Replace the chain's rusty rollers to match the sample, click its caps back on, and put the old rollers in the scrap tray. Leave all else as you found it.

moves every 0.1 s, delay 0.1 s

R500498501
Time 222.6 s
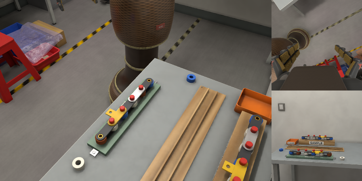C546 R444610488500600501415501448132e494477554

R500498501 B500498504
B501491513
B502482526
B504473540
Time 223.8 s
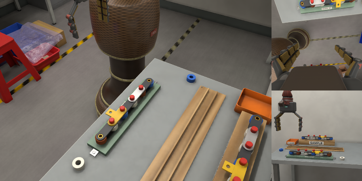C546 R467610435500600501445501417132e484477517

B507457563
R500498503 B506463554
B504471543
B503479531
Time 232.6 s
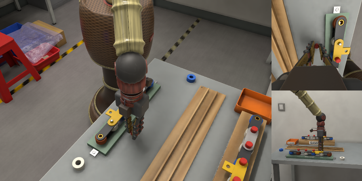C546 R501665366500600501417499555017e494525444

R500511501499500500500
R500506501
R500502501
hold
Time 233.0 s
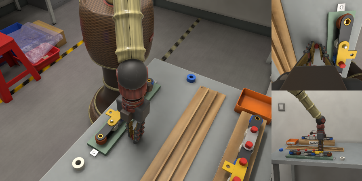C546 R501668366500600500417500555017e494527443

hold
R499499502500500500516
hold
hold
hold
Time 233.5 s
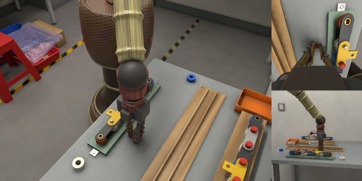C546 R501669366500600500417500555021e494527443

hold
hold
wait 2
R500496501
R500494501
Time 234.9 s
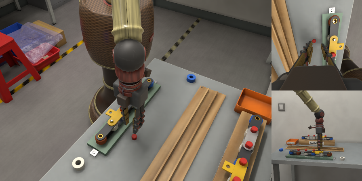C546 R498652372500600500417500555033e491511454

R482485535
R485500529
R490512520
R495517509
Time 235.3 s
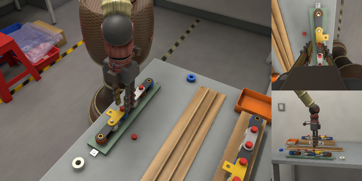C546 R491648386500600500417500555033e488505460

R498516503
R499510501
R499503502
R499499502
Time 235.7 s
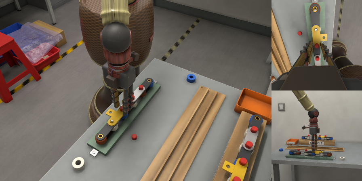C546 R491654387500600501417500555033e488507458

hold
hold
R500499501
hold
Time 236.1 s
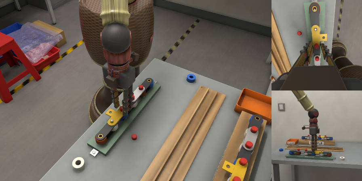C546 R490654387500600500417500555033e488507458

hold
hold
R499498501500500500475
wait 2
R500498501
hold
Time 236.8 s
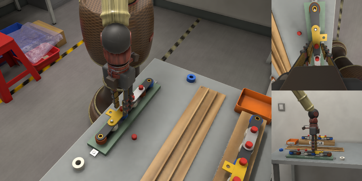C546 R490654387500600501417499555031e488508458

hold
hold
hold
hold
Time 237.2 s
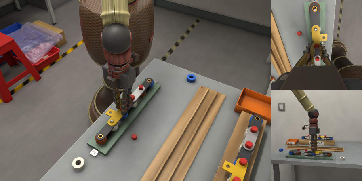C546 R491654387500600501417499555017e488508458

hold
R499497501
R499496501
R499494501
R500492501
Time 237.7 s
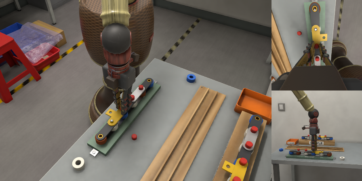C546 R490654387500600501417499555017e488507458

R500492501
hold
hold
hold
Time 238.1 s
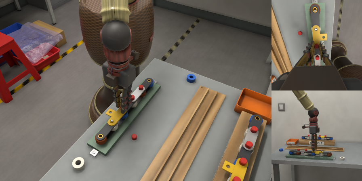C546 R491652387500600500417500555017e488507459

R499497502
R500494501
R504490498
R511489493
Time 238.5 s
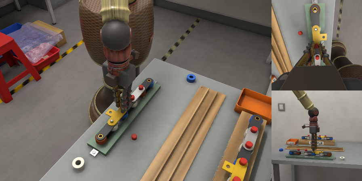C546 R491651386500600500417500555017e489506459

R521495484
R530505478
R533516476
R531522478
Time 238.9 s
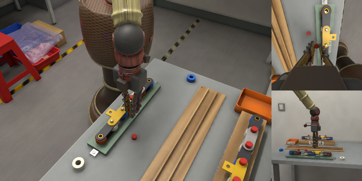C546 R502653377499600501417499555017e495512454

R523525484
R515524489
R508522494
R504518498
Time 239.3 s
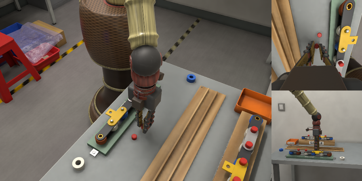C546 R510664371499600501417499555017e499522447

R501512500
R500507501
R499502501
hold
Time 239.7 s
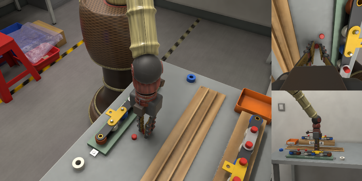C546 R510668371500600500417499555017e500525446

hold
hold
R500498501500500500540
R500498501500500500540
R499498501500500500540
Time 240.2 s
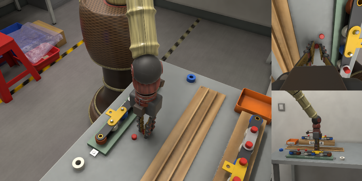C546 R510668371500600501417499555017e500525445

R499498502500500499540
R499498502500500499540
R499498501500500500540
R500498501499500500540
